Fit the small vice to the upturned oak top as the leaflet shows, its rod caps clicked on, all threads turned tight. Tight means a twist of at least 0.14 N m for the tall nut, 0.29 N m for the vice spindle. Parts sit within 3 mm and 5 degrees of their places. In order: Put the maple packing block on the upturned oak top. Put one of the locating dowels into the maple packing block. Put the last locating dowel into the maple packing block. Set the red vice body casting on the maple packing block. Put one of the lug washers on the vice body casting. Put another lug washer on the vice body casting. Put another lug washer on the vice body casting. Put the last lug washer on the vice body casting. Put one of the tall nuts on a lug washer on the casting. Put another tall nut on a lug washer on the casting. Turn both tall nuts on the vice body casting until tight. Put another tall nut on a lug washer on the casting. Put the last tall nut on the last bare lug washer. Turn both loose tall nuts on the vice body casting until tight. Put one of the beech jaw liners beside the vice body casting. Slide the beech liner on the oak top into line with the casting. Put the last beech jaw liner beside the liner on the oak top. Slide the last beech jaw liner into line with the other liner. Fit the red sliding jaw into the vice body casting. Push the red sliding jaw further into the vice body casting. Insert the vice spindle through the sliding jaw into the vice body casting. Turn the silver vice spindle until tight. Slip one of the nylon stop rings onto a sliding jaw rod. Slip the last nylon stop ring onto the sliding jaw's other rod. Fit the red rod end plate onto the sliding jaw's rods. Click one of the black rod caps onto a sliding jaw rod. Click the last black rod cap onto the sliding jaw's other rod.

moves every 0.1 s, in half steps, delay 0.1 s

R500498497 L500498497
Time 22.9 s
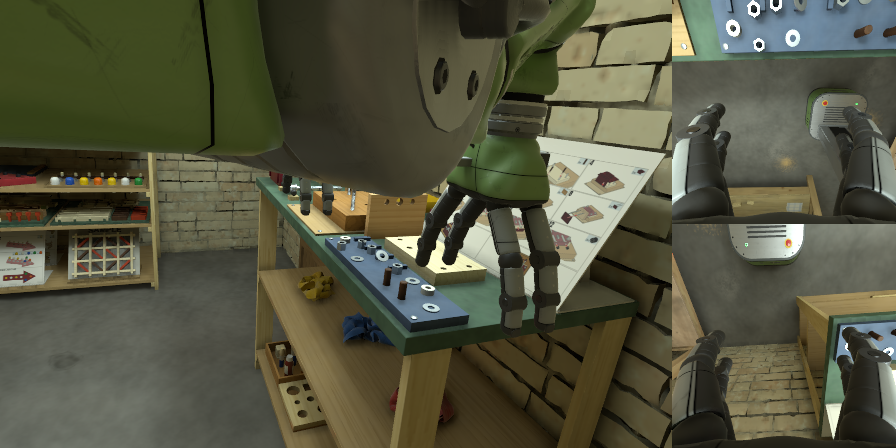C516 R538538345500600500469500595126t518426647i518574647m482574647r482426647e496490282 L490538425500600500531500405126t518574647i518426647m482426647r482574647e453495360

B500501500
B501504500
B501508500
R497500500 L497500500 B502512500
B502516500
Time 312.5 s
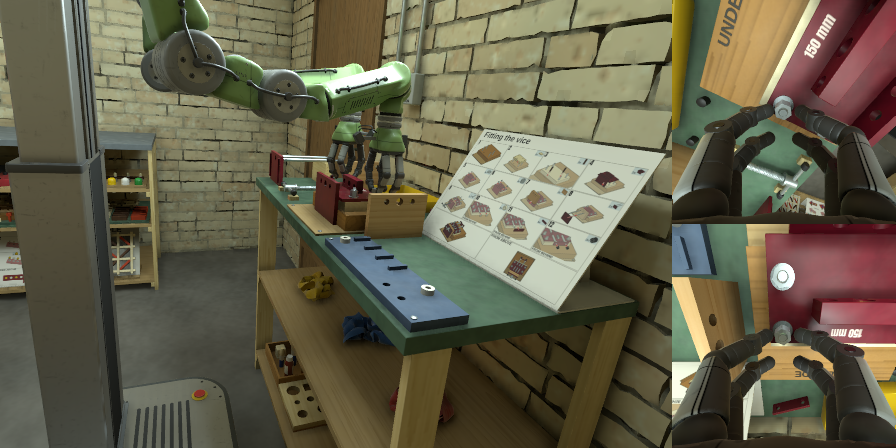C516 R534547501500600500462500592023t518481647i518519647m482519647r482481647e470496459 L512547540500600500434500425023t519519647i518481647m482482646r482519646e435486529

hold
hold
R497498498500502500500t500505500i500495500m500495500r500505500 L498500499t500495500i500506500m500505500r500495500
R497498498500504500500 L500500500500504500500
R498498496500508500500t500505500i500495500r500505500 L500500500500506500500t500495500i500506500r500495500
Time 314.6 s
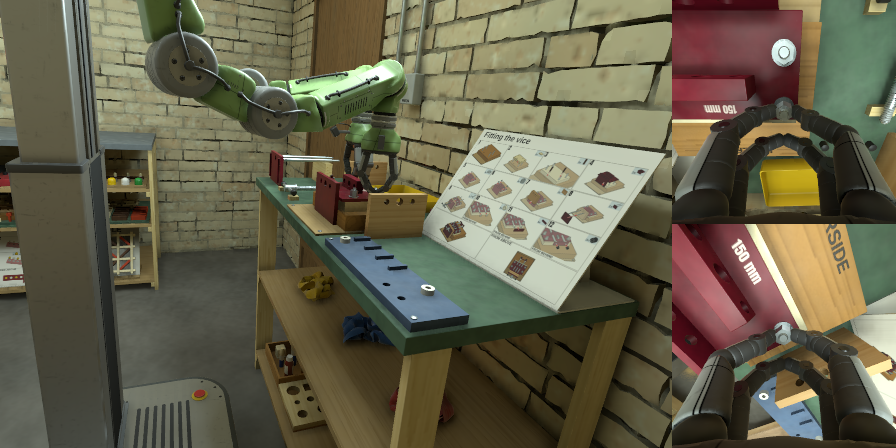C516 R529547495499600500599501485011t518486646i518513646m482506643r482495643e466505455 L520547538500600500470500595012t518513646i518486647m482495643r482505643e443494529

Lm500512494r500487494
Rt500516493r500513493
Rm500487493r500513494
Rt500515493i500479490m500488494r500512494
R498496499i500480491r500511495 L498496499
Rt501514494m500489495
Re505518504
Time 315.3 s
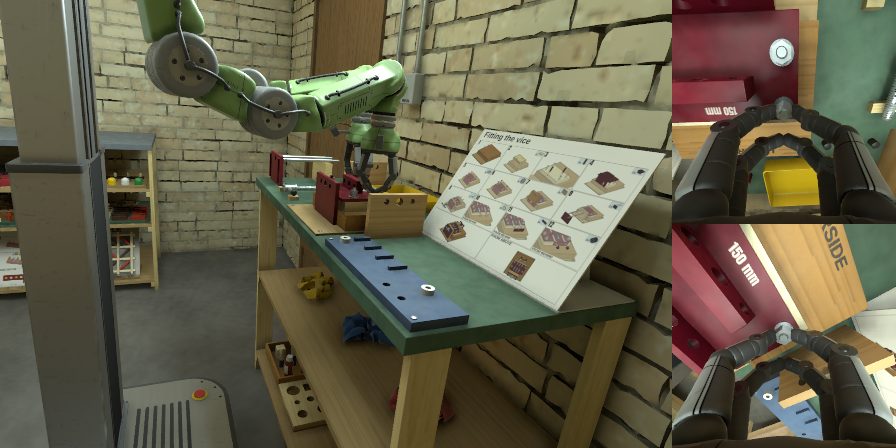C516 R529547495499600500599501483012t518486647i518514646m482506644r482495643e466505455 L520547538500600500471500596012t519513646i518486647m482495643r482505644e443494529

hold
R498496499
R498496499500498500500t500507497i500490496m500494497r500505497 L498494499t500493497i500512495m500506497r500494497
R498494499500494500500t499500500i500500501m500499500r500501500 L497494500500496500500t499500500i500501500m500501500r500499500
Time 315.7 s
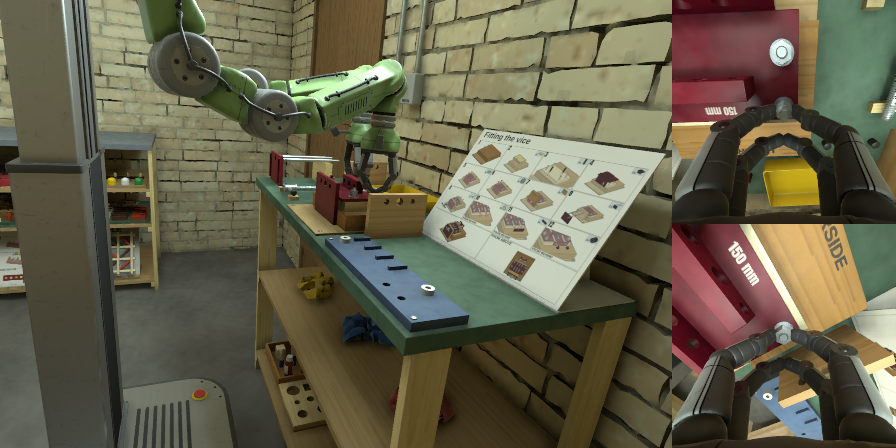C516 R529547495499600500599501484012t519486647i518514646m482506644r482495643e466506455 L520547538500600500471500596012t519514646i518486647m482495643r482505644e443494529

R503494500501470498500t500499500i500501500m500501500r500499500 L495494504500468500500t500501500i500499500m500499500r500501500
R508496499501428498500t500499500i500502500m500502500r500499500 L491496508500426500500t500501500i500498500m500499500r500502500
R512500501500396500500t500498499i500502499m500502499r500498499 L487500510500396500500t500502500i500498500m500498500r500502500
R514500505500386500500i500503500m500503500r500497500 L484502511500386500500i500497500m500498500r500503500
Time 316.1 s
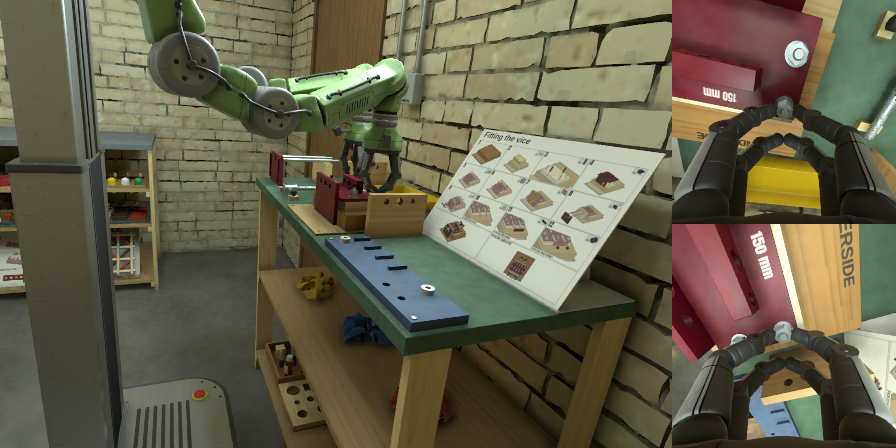C516 R530546495500600500598500519016t519484647i518516647m482508644r482493644e467505456 L519546540500600500440500580017t518516647i518484647m482493644r482508644e443492529

R513500510502386501500t500496499i500504499m500507501r500492501 L483500510500386500500t500503499i500497500m500497500r500503500
R510500510502386501500t500497500i500503500m500508502r500491503 L481500506498386499500m500497500e488496503
R508498513500384500500t500498500i500501499m500508502r500492502e512486511 L482498501498384499500m500495501r500505501
R504498515501384498500i500499500r500494502 L480500497500384500500t500500501m500494502r500506502
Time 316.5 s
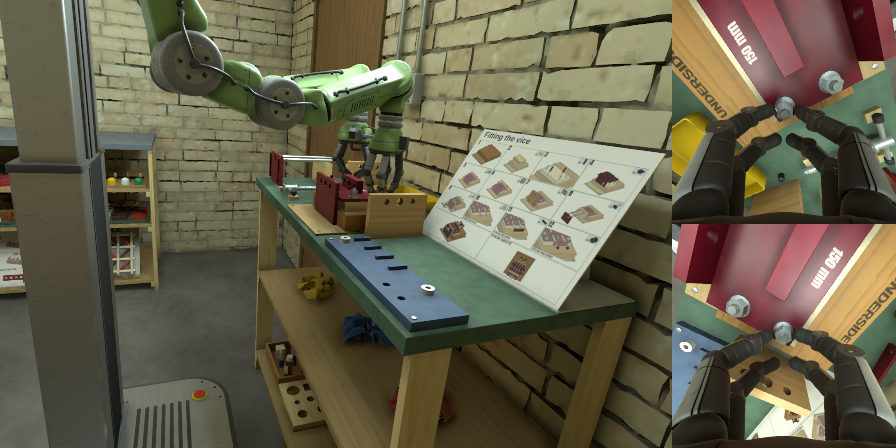C516 R533546497499600500552501586024t519480646i518520646m482514645r482486645e469500457 L516547541501600500400501508023t518519646i518481647m482490644r482510644e440490530

R501500516501386498500t500501500i500499500m500503501 L479500494499386502500t500499500m500493502r500507502
R498498516501386498500m500502501 L482498491500386500500
R495498514500410500500 L487498490500410500500m500496501r500504501
R495498506500454500500 L492500494500454500500
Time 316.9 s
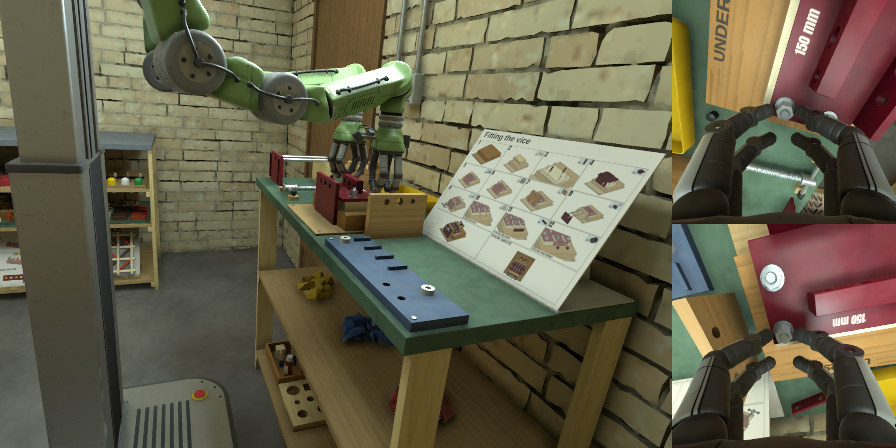C516 R534547501500600500472500596022t519481646i518519646m482518646r482482646e470498459 L513547540501600500426501433022t518519646i518481647m482483646r482517646e436487529

hold
hold
hold
hold
hold
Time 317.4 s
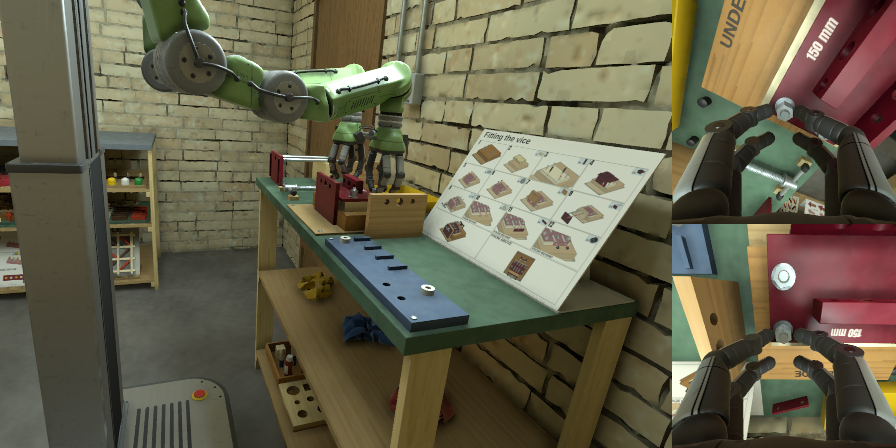C516 R534547501500600500462500592022t519481646i518519646m482519647r482481646e470497459 L512547540501600500434500425022t518519646i518481647m482482646r482519646e435487529

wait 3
R498498499500502500500t500504500i500495500m500495500r500504500 L498500499500502500500t500496500i500506499m500504500r500495500
R497498498500504500500 L498500499500504500500
R497498498500506500500t500504500m500495500r500505500 L497498500500506500500
R500498497500510500500t500504500i500495500m500495500r500505500 L497498500500510500500i500502500m500504500r500495500
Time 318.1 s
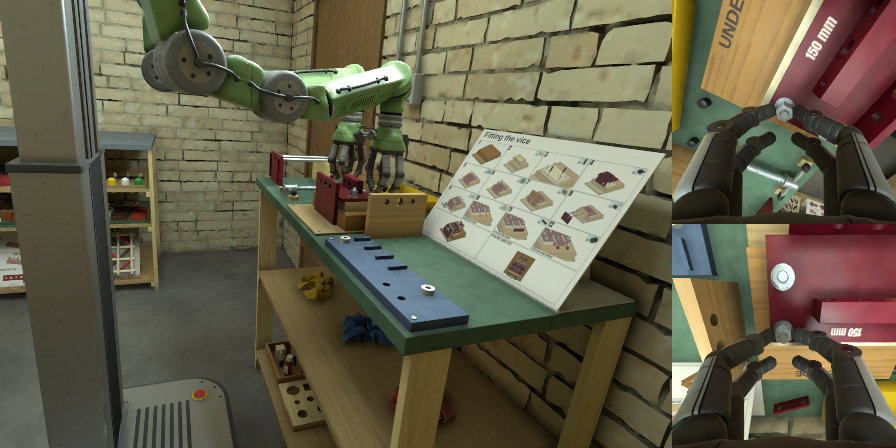C516 R534547501500600500463500593016t519484646i518516647m482516647r482484646e470497459 L512547540500600500433500426016t518516646i518484647m482484646r482516647e435487529

R500498497500514500500t500504499i500494498m500494498r500505498 L499498502500514500500t500501500i500500499m500504500
R498498496500522500500t500513494i500480491m500481491r500518492 L502498501500522500500t500492497i500514495m500512496r500488495
R499500492500554500500t500521489i500469482m500472483r500527484 L505498504500556500500t500482492i500527487m500523488r500477487
R499500484500590500500i500470483m500477486e500508493 L511498506500590500500t500475487i500535480m500530481r500470480
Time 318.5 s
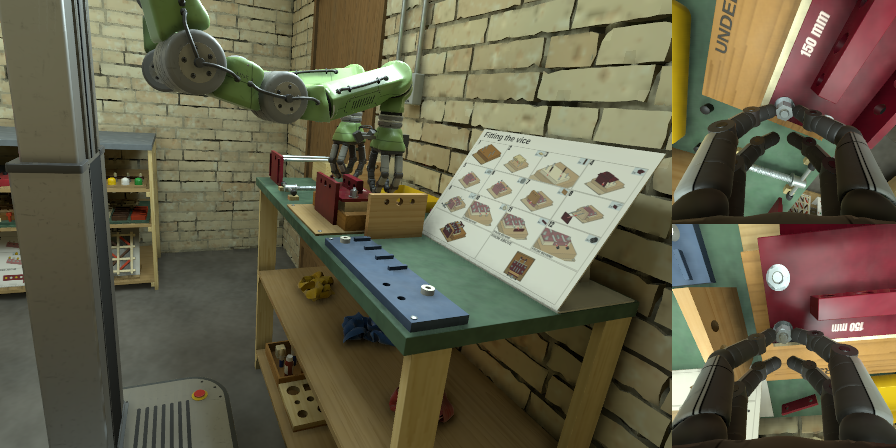C516 R534546501499600500474500596013t519485647i518514647m482508645r482491644e470497459 L513547540500600500425500433015t518515646i518485646m482489646r482510646e436487529

R496498482500606500500i500471485m500480489r500520489 L514498505501606498500t500478488i500533481m500523485r500476485
R493496482500608500500 L514498501501608498500t500478489i500532482m500523487r500477487
R489496484500610500500m500480489 L514496498500610500500i500531483m500522488r500478488
R488498486500610500500 L514496495500610500500
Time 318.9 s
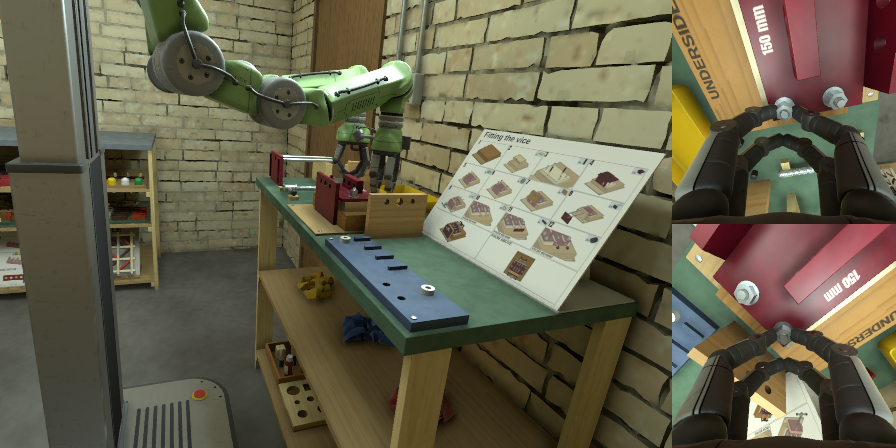C516 R534547498499600500543500590011t519487646i518514646m482505643r482494643e470500457 L516547541500600500400500498011t518514645i518487646m482495643r482505642e439489530

R486498489500610500500 L513496492500610500500t500479490m500522487
R482496491498610499500 L511496488501610498500i500530484m500521488r500479488
R482496494499610502500e497508500 L508496486501610498500t500480490r500480488e514518498
R482498497500602500500e500498500 L505496486500602500500t500480491i500529485m500520489r500480489e512518497
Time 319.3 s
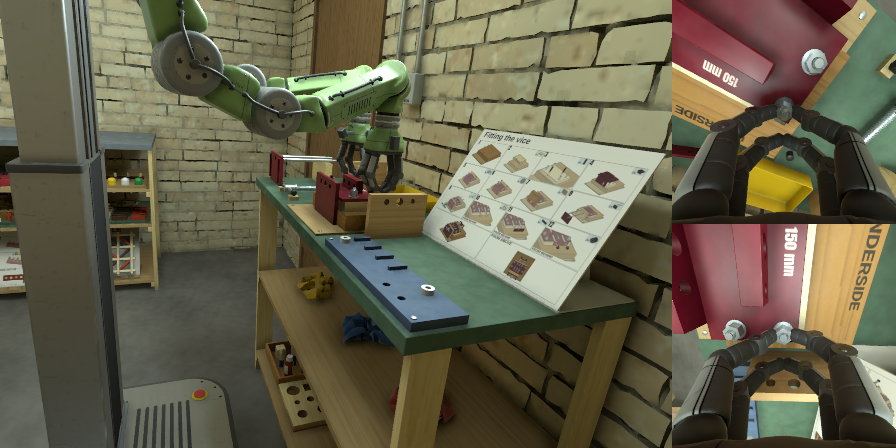C516 R531547495500600500595500531011t519487646i518514646m482504643r482494643e468505456 L519547540500600500430500571011t518514646i518487646m482494643r482504643e442491530

R488496499500566500500t500519491i500472486m500481490r500519490 L502498491500566500500
hold
Lt500481491i500528485m500519489r500482489
Lt500482491i500527486m500518490r500483490
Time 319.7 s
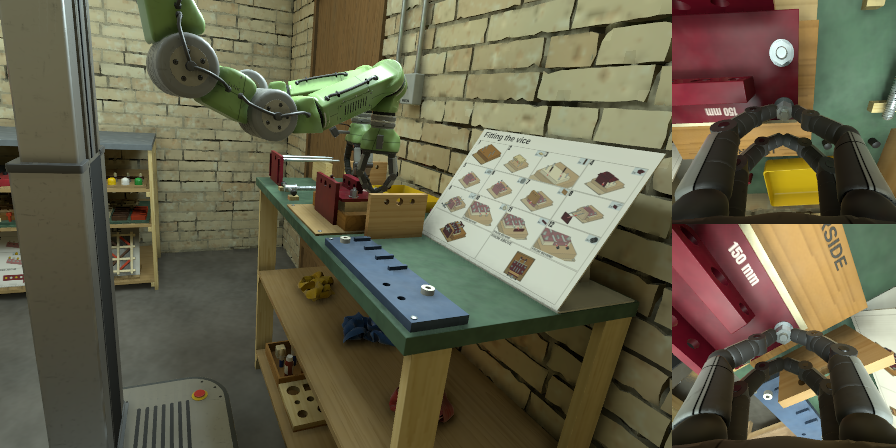C516 R529547495500600500599500483011t519486646i518513646m482504643r482494643e466506455 L520547538501600500472500596011t518513646i518486646m482494643r482504643e443494529

Rt500514494i500479490m500486493r500514493 Lt500487494i500521491m500513493r500487493
R498496499500496500500t500505498i500493497m500495498r500505498 L497496500500496500500t500495498i500507497m500505498r500495498
R498496499500486500500t500499500i500501500m500501500r500499500 L496496502500486500500t500501500i500499500m500499500r500501500
R506496499500448500500i500501500m500501500r500499500e508498503 L494496505500448500500t500501500i500499500m500499500r500501500
R512498501500410500500t500498500i500502500m500502500r500499500 L490498510500410500500t500502500i500499500m500499500r500502500
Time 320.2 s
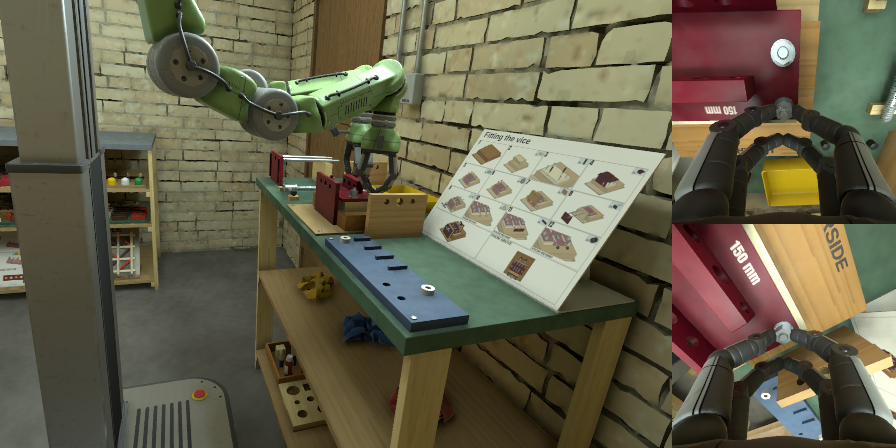C516 R529547495499600500599501488013t519485646i518514646m482505644r482493644e466505455 L520547539500600500467500594014t518514646i518485647m482493644r482505643e443494529

R515500504500390500500t500498500i500502500m500502500r500498500 L486500512498390499500t500502500i500498500m500498500r500502500
R512500507502386501500t500497500i500503500m500503500r500497500 L484500511498386499500t500503500i500497500m500497500r500503500
R511498508502386501500 L482500507499386502500i500497500
R509498512501386498500m500503500r500496500 L482498504499386502500
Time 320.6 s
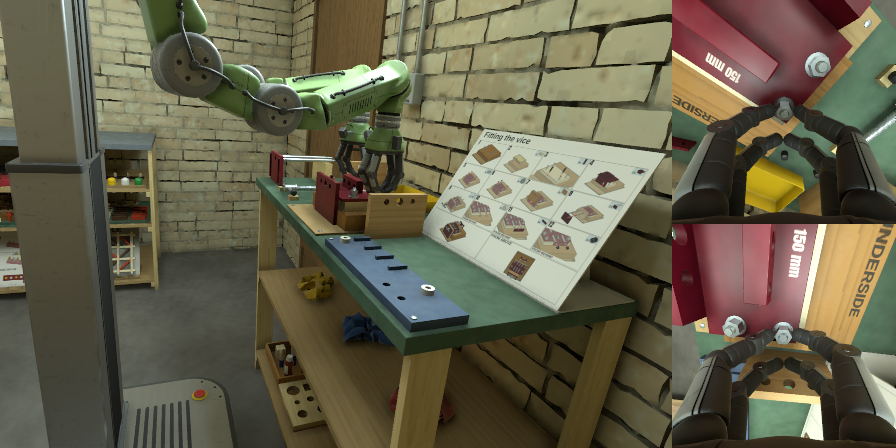C516 R532547496499600500576501565020t519482646i518518647m482508644r482490644e469501457 L517547541501600500408501539020t518518646i518482647m482490644r482508644e440490530

R505500514501386498500t500501500m500507502r500494502 L480498500500384500500t500499500i500499500m500495502r500507502
R501498516500386500500t500501500m500508502r500494502 L480498497500386500500t500499500m500493502r500508502e485494496
R498498516500386500500t499500500m500507502r500494502 L482500491500386500500t500501500m500493502r500508502
R495498516503392500500t500499500m500505501 L486500489500394500500t500501500
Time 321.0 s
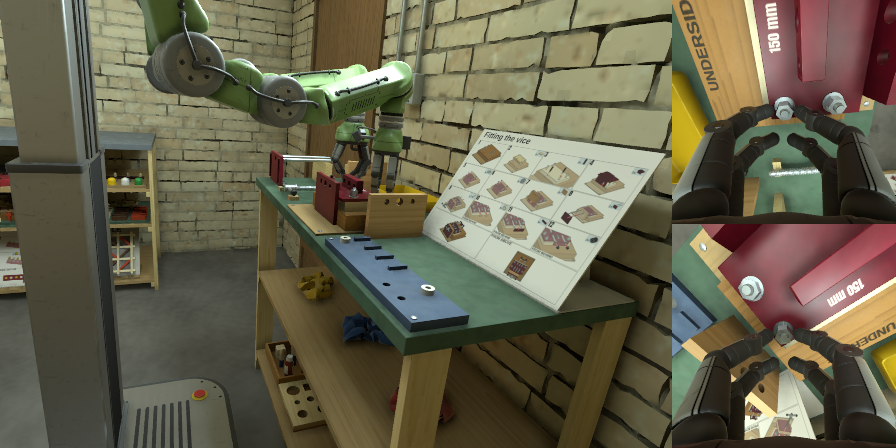C516 R534547499499600500512500599021t519482646i518519647m482514645r482485645e470498458 L514547541500600500406500467022t518518646i518481647m482486645r482513645e437488530

R496500509502432501500m500503501r500497501 L489500492500432500500m500497501r500503501
hold
hold
hold
